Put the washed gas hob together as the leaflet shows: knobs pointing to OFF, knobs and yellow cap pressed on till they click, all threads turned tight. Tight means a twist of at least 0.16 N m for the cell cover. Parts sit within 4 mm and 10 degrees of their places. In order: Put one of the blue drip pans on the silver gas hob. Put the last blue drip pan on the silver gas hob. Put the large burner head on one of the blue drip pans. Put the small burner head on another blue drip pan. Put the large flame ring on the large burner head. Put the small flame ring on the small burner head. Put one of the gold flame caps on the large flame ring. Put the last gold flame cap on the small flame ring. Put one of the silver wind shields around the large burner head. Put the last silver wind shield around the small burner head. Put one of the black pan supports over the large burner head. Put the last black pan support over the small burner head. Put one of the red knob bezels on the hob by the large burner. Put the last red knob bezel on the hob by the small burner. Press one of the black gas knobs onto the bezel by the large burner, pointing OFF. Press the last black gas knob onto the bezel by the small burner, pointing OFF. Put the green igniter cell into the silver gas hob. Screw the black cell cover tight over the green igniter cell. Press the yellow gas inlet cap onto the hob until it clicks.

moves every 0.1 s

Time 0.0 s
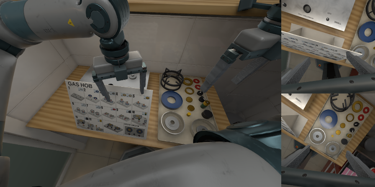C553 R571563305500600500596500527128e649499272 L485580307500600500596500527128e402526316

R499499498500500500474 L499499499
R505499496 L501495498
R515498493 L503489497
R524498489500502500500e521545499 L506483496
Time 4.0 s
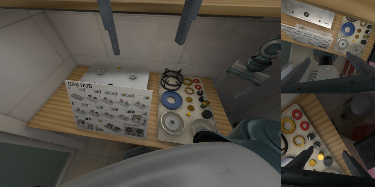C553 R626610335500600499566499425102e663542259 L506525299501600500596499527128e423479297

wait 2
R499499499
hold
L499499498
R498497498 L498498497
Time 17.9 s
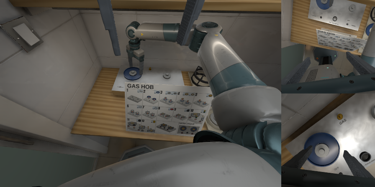C553 R494617392500600501565500424103e572544357 L506525298501600500596499527128e424478296

R569496476
R570499475
R571499474
R571499474
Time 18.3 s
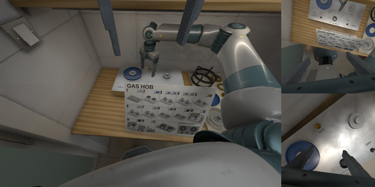C553 R517616384500600500565500424102e595544351 L506525298501600500596499527128e424478296

R571499474
R571499475
R570499475e561500462
R570499475
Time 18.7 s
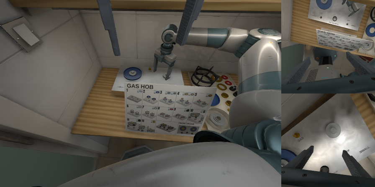C553 R540616377500600500565500424102e616545340 L506525298501600500596499527128e423478296

R570499474
R570500474
R570502474
R570504475
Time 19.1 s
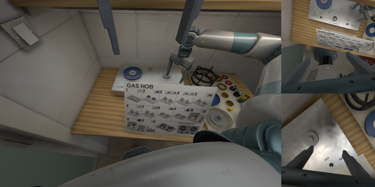C553 R562616369500600500565500424102e635546324 L506524298501600500596499527128e423478296

R570507475
R570510475
R569513475
R568517475
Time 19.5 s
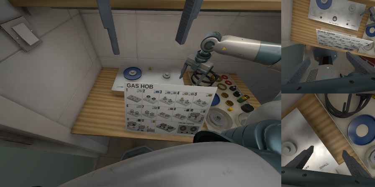C553 R585619362500600500565500424102e649549306 L506524299501600500596499527128e423478296

R567520476
R566524476
R565526477
R562528477
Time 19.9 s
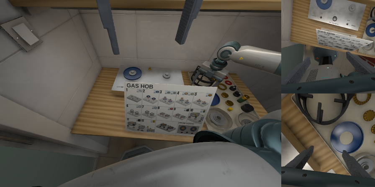C553 R606627354500600500565500424102e657551287 L505524299501600500596499527128e423478296

R558527479
R547523483
R535517487
R520509492
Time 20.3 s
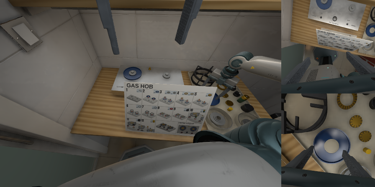C553 R623635349500600500565500424102e661551275 L505524299501600500596499527128e422479297

hold
hold
R500499499
hold
hold
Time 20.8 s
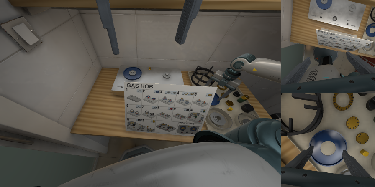C553 R626637348500600500565500424102e661551273 L505524299501600500596499527128e423479297

R499507499
R499514499
R499517499
R499515499
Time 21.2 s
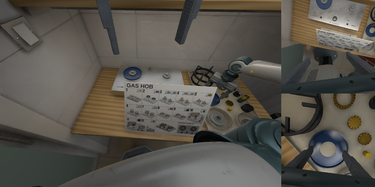C553 R625641348500600499565499424102e661551274 L505524299501600500596499527128e423479297

R499509499
R500505499501500500520
hold
hold
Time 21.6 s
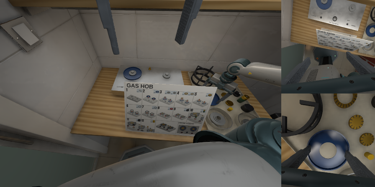C553 R625643348500600500565500424120e661551275 L505524299501600500596499527128e423478297

R499499499
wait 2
R499493499
R499485499e501503497 Le502501502
R499468500
